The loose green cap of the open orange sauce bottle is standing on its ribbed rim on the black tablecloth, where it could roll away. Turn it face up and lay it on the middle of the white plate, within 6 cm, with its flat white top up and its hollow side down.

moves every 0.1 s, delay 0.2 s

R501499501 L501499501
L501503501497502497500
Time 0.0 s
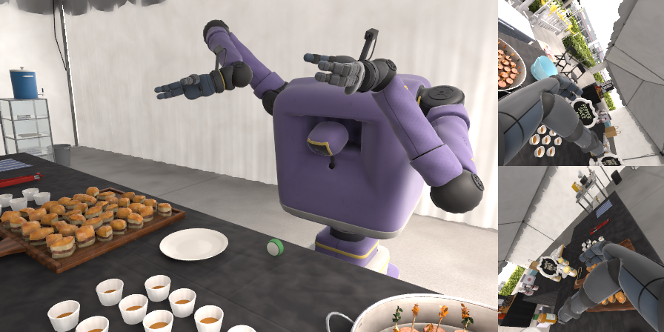C514 R448508488442512419425532559083t517489604i526592607m507592607e471464569 L530493415402484486491474596082t517511604i526408607m507408607e606554419

L499509502494505493500
L498516504490509489500
L496523505486513485500
L495527505484516482500e536496490
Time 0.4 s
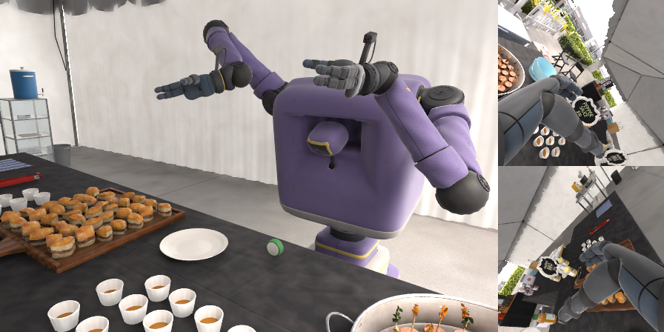C514 R448508488442512419425532559083t517489604i526592607m507592607e471464569 L529496415401490492494480598082t517511604i526408607m507408607e609554418

L495528505485517481500e535491490
R501498500 L495528506486518482500e530489492
L494528507487519482500e525488493
L494528506488520482500e520486493
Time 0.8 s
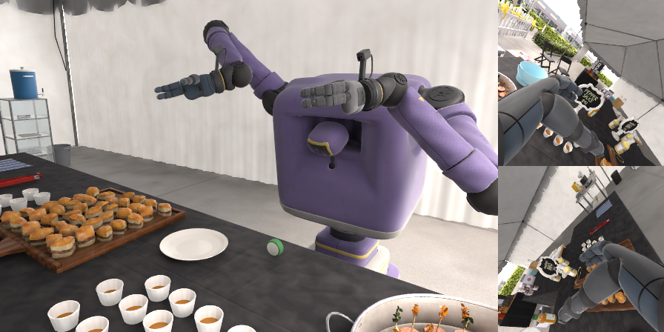C514 R448508488442512419425532559083t517489604i526592607m507592607e471465570 L526508418403517514514501599082t517511604i526408607m507408607e622553415

L493528506488521483500e515485494
L493529506489521484500e509486495
L493530507490522484500
L492531507491523485500
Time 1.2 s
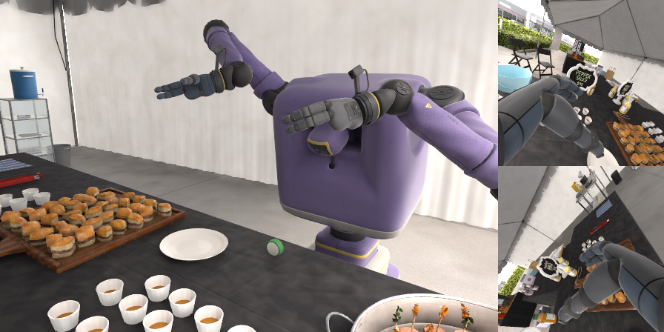C514 R448508488442512419425532559083t517489604i526592607m507592607e471464569 L523522421418546536544510589082t517511604i526408607m507408607e631547412

L492530507492524486500
L492530508492525487500
L492531508492526488500
L491531509493527490500
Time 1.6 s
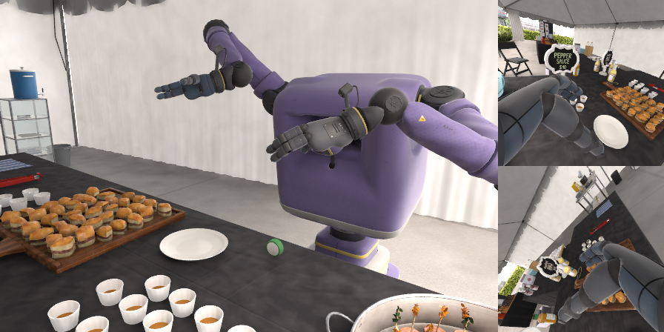C514 R448508488442512419425532559083t517489604i526592607m507592607e471464569 L520536424446566552573507568082t517511604i526408607m507408607e630543411

L491530509493527492500
L492531509493528493500
L492531508493528494500
L492530508493528496500
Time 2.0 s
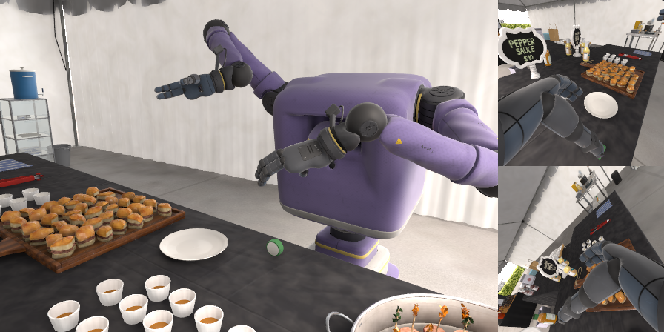C514 R448508488442512419425532559083t517489604i526592607m507592607e471464569 L517551427479578560594500534082t517511604i526408607m507408607e621542411

L493530509492529498500
L493529509492529501500
L493528509492528503500
L494528509491527505500
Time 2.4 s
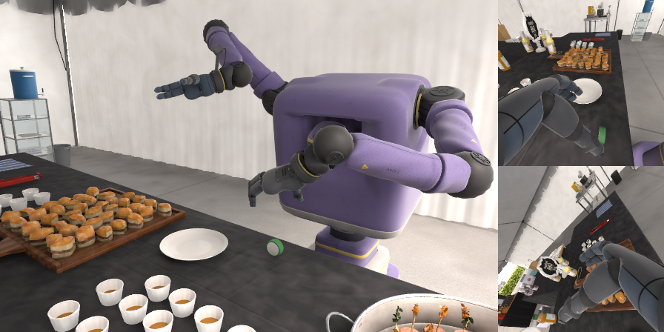C514 R448508488442512420425532559083t517489604i526592607m507592607e471464569 L514564430508584554600495492082t517511604i526408607m507408607e606544415

L495527509490527506500
L496523508490524507500
L497518506491519507500
L499512504494513506500
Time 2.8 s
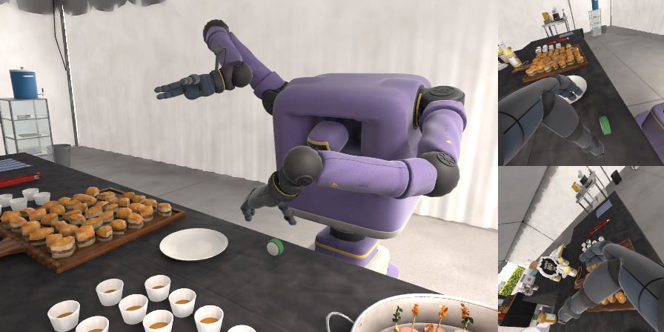C514 R448508488442512419425532559083t517489604i526592607m507592607e471464569 L511577433521591536589498454082t517511604i526408607m507408607e594546420

L500507503496508504500
L501503502498505502500
L501500501499502501500
hold
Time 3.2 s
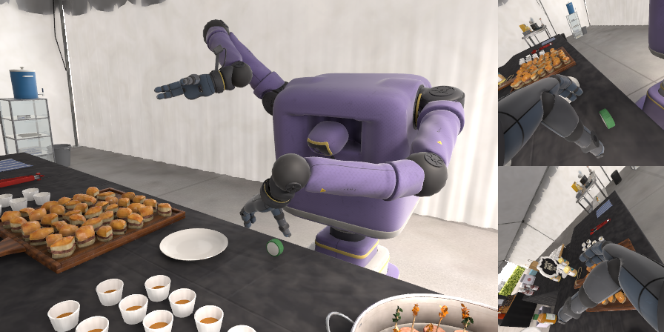C514 R448508488442512419425532559083t517489604i526592607m507592607e471464569 L510582434519595525580500440082t517511604i526408607m507408607e590547423

hold
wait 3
L502498501
L503497501
hold
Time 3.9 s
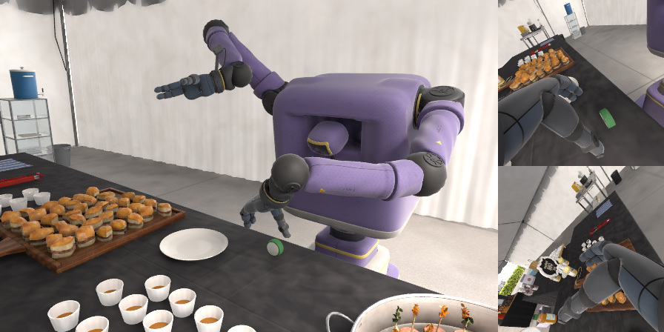C514 R448508488442512419425532559083t517489604i526592607m507592607e471464569 L510582434519595524579500439082t517511604i526408607m507408607e589547423

hold
hold
L503506503504500497500t500489501i500512500m500512500
L504513506508500494500
L505518508511500492500t500487501i500511500m500511500
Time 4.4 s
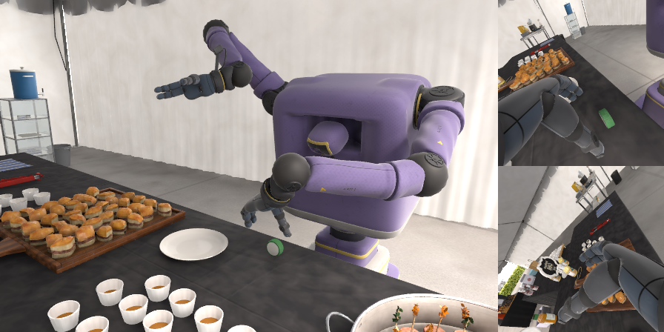C514 R448508488442512419425532559083t517489604i526592607m507592607e471464569 L510582434519595524579500439082t517511604i526408607m507408607e590547423

L506518509511501491500t500495500i500504500m500504500
L507518509511501491500t500496500i500505500m500505500
L506516508510500492500t500493500m500502500
L506514507507500494500t500498500m500503500
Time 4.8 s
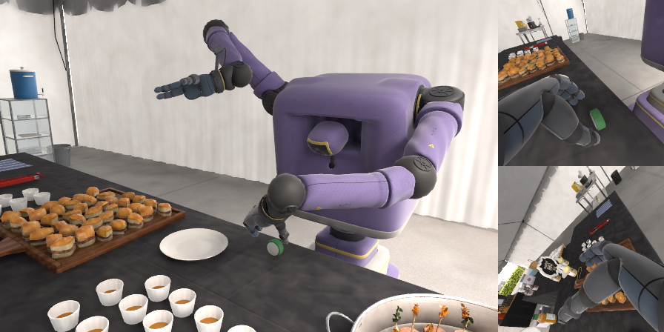C514 R448508488442512419425532559083t517489604i526592607m507592607e471464569 L512589438529588538579500438062t517498606i526420607m507420607e585549427

L506512506504500497500t500491500i500505500m500503500
L505507504t500502500i500501500m500501500
L503502502t500502500
hold
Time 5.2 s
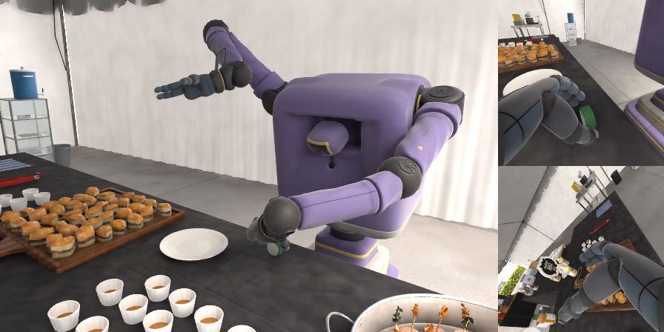C514 R447508488442512419425532559083t517489604i526592607m507592607e471464569 L514596441537580547579500438054t517493606i526424607m507424607e581552432

hold
hold
L501502500500500499500t500495500i500505500m500505500
L501505500
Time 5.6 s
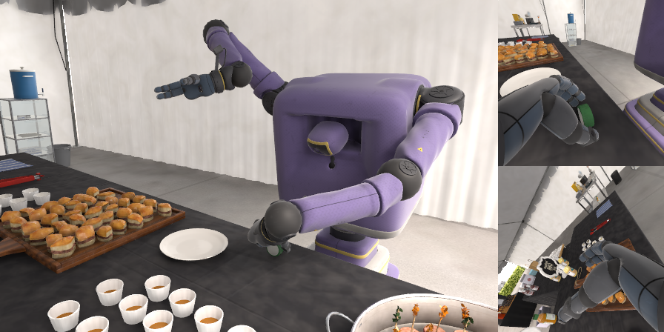C514 R448508488442512419425532559083t517489604i526592607m507592607e471464569 L515597441537580547579500438055t517495606i526424607m507424607e582552432

L501505501i500505500m500505500
Lt500496500i500505500m500505500
L502500501t500496500i500505500m500505500
Lt500496500i500505500m500505500
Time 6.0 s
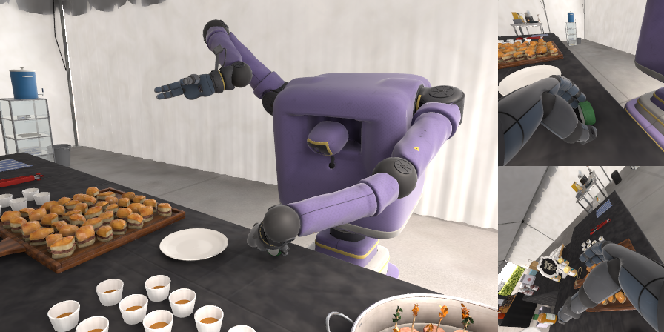C514 R447508488442512419425532559083t517489604i526592607m507592607e471464569 L514599441538580547579500438045t517491606i526429607m507429607e580552434

Lt500496500i500505500m500505500
Lt500496500i500505500m500505500
Lt500501500i500500499m500506500
L502497501i500499500m500506500
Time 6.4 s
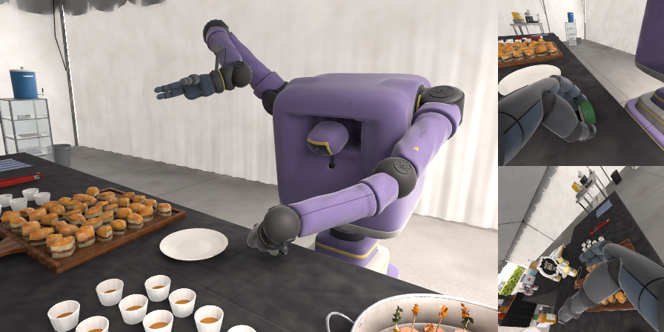C514 R448508488442512419425532559083t517489604i526592607m507592607e471464569 L514599441538580547579500438036t517487606i526435607m507435607e580552434

L500490501498500502500
L498482502496500505500m500506500e509496488
L493477504491501510500e512496485
L488477505487503514500m500506500e510495488
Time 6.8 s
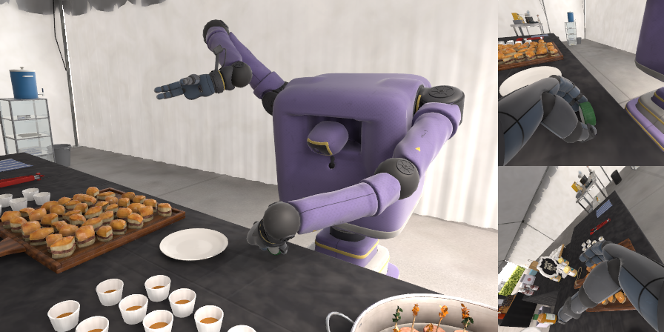C514 R447508488442512419425532559083t517489604i526592607m507592607e471464569 L514597441536581546579500438037t516489606i526437607m507437607e581552433

L481479507484504517500
L475482508482504519500
L471485509482503519500m500507499
L468489509482503519500
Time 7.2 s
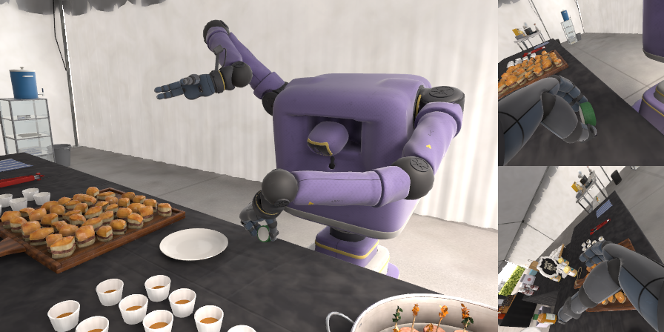C514 R448508488442512419425532559083t517489604i526592607m507592607e471464569 L507589442519595526576503435036t516489606i526437607m507437607e585550427

L467493509482504519500
L466496510482504519500t500495500i500504499m500503499
L466499510483504520500t501489499i500508498m500505499
L467503509482504520500t501483497i500511496m500506498
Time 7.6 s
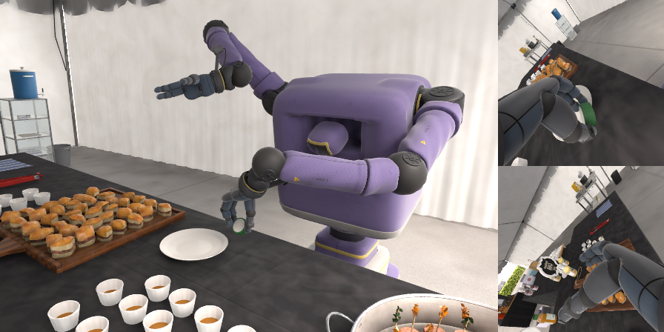C514 R447508488442512419425532559083t517489604i526592607m507592607e471464569 L491585445493600499571504430036t516490606i526438607m507438607e582548429

L469507508482503519500t502483497m500506498e491500509
L472508508482503519500t502483497i500512496m500507498e492496506
L477510506482503519500e494495503
L482511506483504518500e497501504
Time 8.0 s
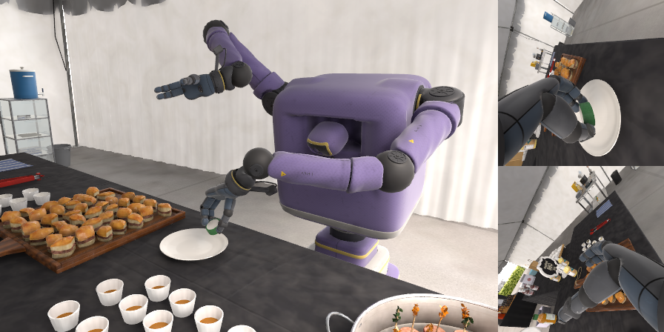C514 R447508488442512419425532559083t517489604i526592607m507592607e471464569 L476587448465590474566503425032t516487605i526439606m507439606e578548433

L489512504487503515500e499508506
L494511503490502511500e501512506
L498508502494501507500
L500504501497501503500
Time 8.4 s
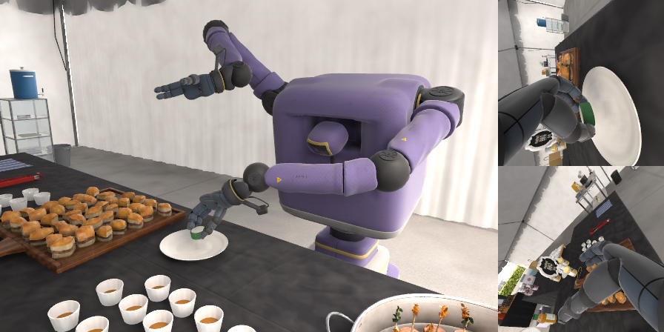C514 R447508488442512419425532559083t517489604i526592607m507592607e471464569 L468592449445571457562501421032t516487605i526439606m507439606e576548435

L502501500
hold
hold
hold
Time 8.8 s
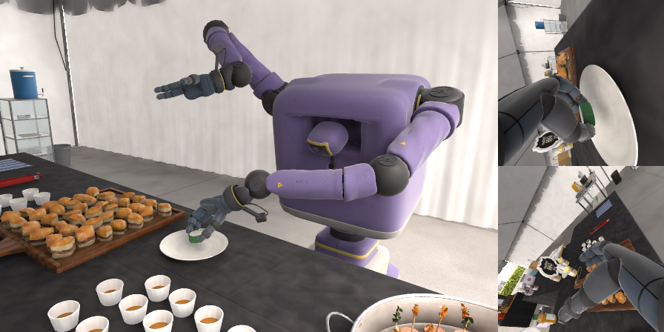C514 R447508488442512419425532559083t517489604i526592607m507592607e471464569 L467594449441567455561499421032t516487605i526439606m507439606e577551436

L502503500501500502500
L502507500502500503500
L502509500503500504500
L502507501503500504500
L502505500t504483498i500511497
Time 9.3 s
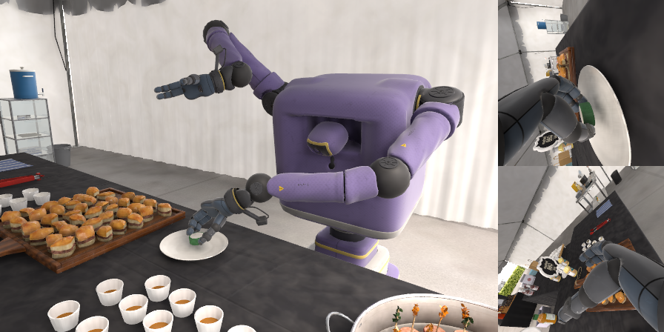C514 R447508488442512419425532559083t517489604i526592607m507592607e471464569 L467596449440566456561502421032t516487605i526439606m507439606e578553436

L501503500501500502500
hold
L502501501
hold
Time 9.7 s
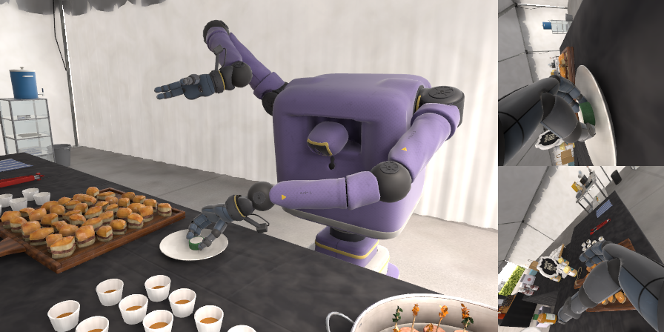C514 R448508488442512419425532559083t517489604i526592607m507592607e471464569 L467599449437565457561507421032t516488606i526440606m507440606e579555437

hold
L502500501t502491499i500505498m500503499
Lt500501500i500501500m500501500
L502498501t500502500i500498500m500498500
L502496501t500504500i500495500m500496500
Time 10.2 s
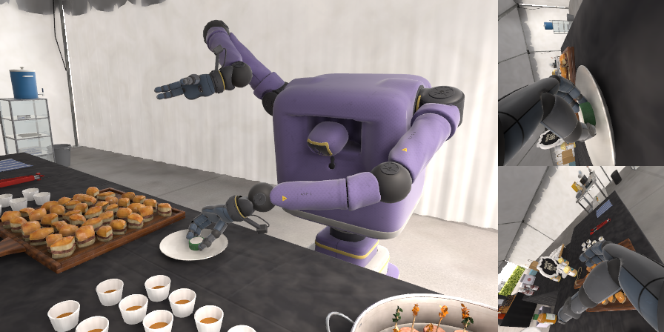C514 R447508488442512419425532559083t517489604i526592607m507592607e471465569 L467599449437565458560508421033t516488606i526440606m507440606e579555437

L503489501t501508500i500486500m500488500
L505480501t501519499i500474499m500476500
L510469500t500514500i500478500
L514460499i500486500
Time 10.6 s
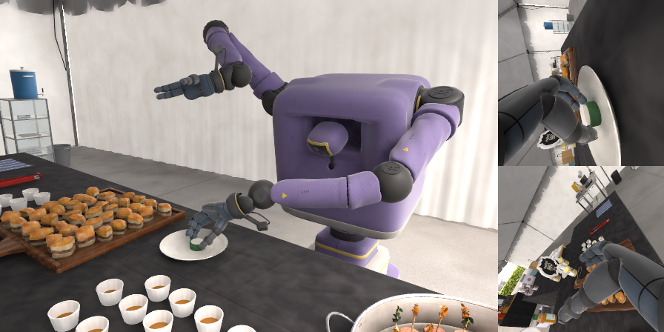C514 R447508488442512419425532559083t517489604i526592607m507592607e471465569 L468596449437565458561507421048t516495606i526431607m507431607e579555436

L518457499t500501500i500496500
L519460500i500499500
L518468499
L515478499
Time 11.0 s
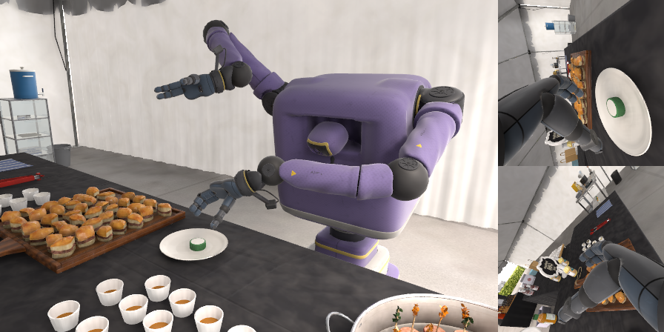C514 R447508488442512419425532559083t517489604i526592607m507592607e471464569 L474580449437565458561507421077t516507605i526414607m507414607e584551429

L509489500
hold
hold
hold
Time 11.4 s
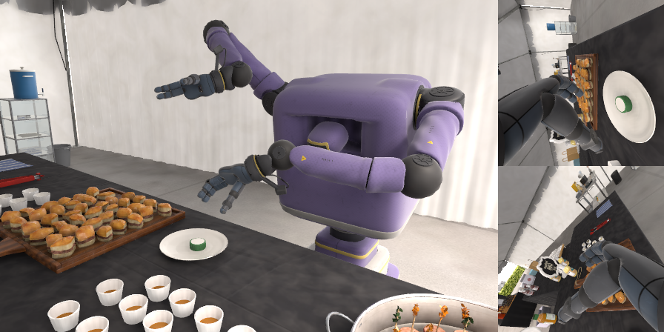C514 R448508488442512419425532559083t517489604i526592607m507592607e471465569 L478573449437565458561507421077t517506606i526414607m507414607e588548425

hold
hold
hold
hold
